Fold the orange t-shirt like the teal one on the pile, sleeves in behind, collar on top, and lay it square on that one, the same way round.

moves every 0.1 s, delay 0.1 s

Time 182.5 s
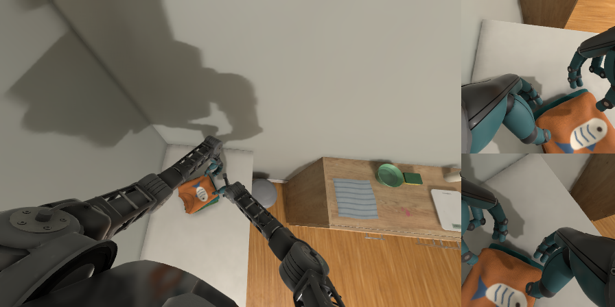C569 R481736286424565492559574533048t515515624i524578626m506578625r490540566e548636221 L470736310447565445438427473048t515485624i524422626m506422625r490460566e437640270

R504499502 L504499502
L503499501
hold
hold
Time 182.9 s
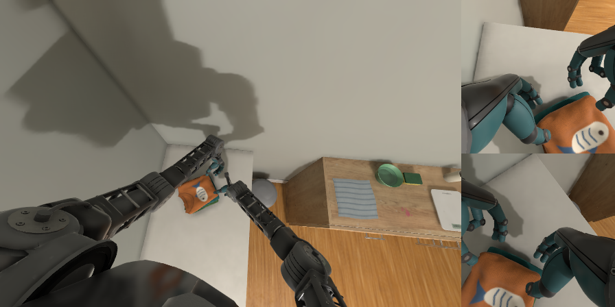C569 R483736287424565492559574533048t515515624i524578626m506578625r490540566e549636221 L472736311447565445438427473048t515485624i524422626m506422625r490460566e438640271

hold
R501496499t500494500i500506500m500506500 L501496500t500506500i500494500m500494500
R503492498501500499500t500482500i500518500m500518500 L501492501500500499500t500518500i500482500m500482500
R505489499501500498500t501478500i500523499m500527500 L502490502501500498500t501523499i500476499m500473500
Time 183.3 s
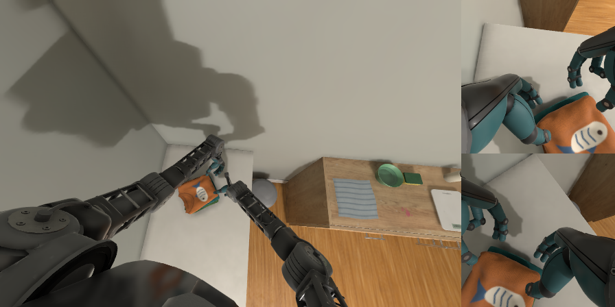C569 R483735287424565492559574533050t515515624i524579626m506579625r490540566e550636221 L472735311447565445438427473050t515486625i524420626m506421625r490460566e438640271

R505488498501500497500t500481499 L503488502501500498500t500520499
R504487499501500497500t500487498e515497499 L503487502501500498500t500512498e488502497
R505486498501500497500i500504500e515497500 L503486503502500497500i500496499e484500500
R505484499501500498500t500497499i500504499 L502484503501500497500e483499501
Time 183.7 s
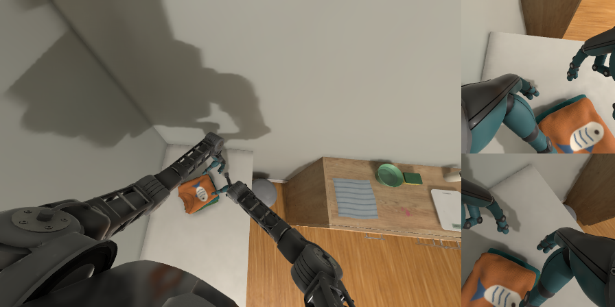C569 R486729286427568493563570534096t515489623i524602625m506606625r490540566e556635219 L473730312449568447435430472096t515512623i524397625m506394625r490460566e434641269

R506484497501500497500 L503484502501499497500e486499500
R507483497502500497500 L504484502501499497500e487500500
R506482498502499497500 L504483503501500497500e488500500
R507482498501500497500 L504482503501500497500e490500498
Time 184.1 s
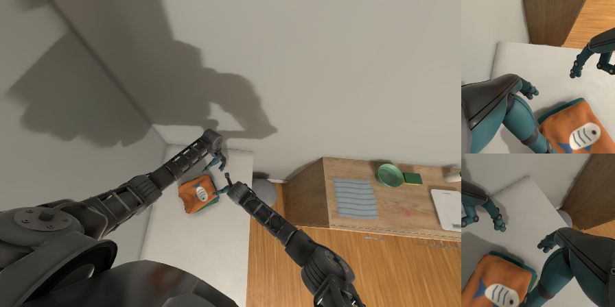C569 R488722285430571495566566536096t515488623i524606624m506606625r490540566e562634218 L475723313453571448432433470096t515512623i524395624m506394625r490460566e428641269

R506482498501500497500 L504481502501500496500
R507482497502500497500 L504482502501500496500
R507482497502500496500 L504482503502500497500
R507482497501500496500 L504482503502500497500
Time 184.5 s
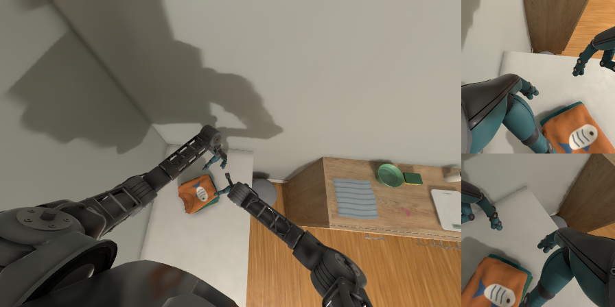C569 R491715284433574497568563537096t515488623i524606624m506606625r490540566e568633217 L476716314456575450429437469096t515512623i524395624m506394625r490460566e424641268

R506482498501500497500 L504482503501500497500
R505483498502500497500 L504483503501500497500
R506484498501499497500e510494501 L504483503501500497500
R505485497501499497500e510494502 L503484502501500497500
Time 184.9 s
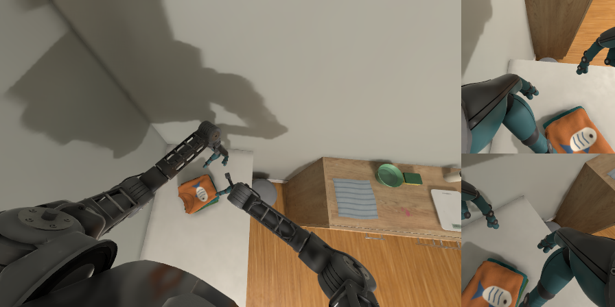C569 R494707283438578499572557539096t515488623i524606624m506606625r490540566e572632216 L479707316460578452425442467096t515512623i524395624m506394625r490460566e421641267

R505485498501500497500 L503485502501500497500
R505486497501500498500 L502487501501500497500
R505487498501500498500 L502488502501500498500
R504489499501500498500 L503489502501500498500
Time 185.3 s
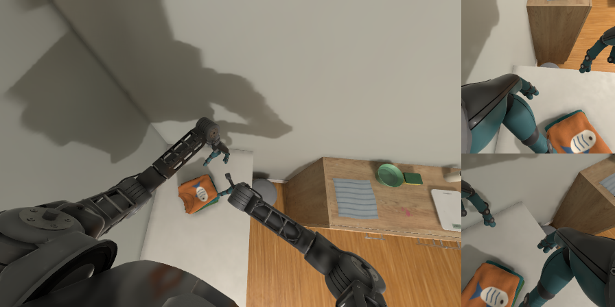C569 R497701282441581500574554540096t515488623i524606624m506606625r490540566e576629216 L480701316464581454423446466096t515512623i524395624m506394625r490460566e419641267

R503491499501500498500 L503491502
R502495499 L501495500500500499500
L501498500
hold
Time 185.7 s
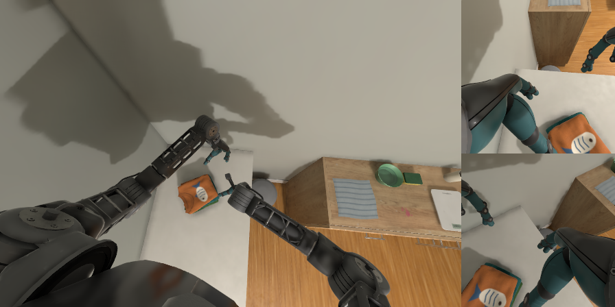C569 R498698282443582501575552541096t515488623i524606624m506606625r490540566e578629216 L481698317465582454422448466096t515512623i524395624m506394625r490460566e419641267

hold
hold
hold
hold
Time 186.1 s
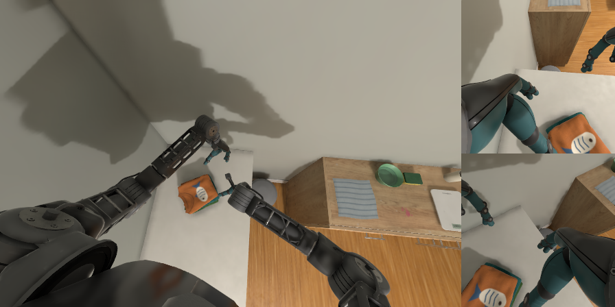C569 R498698282443582501575552541096t515488623i524606624m506606625r490540566e578629216 L481698317465582454422448466096t515512623i524395624m506394625r490460566e419641267

hold
hold
hold
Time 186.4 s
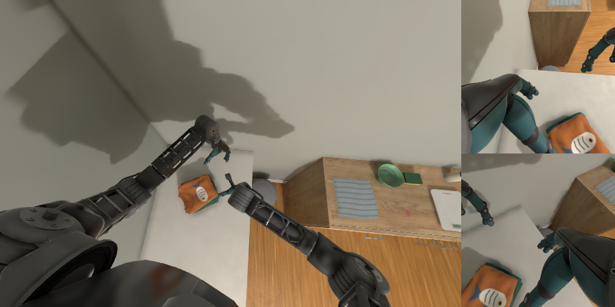C569 R498698282443582501575552541096t515488623i524606624m506606625r490540566e578629216 L481698317465582454422448466096t515512623i524395624m506394625r490460566e419641267

hold
hold
hold
hold
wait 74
done
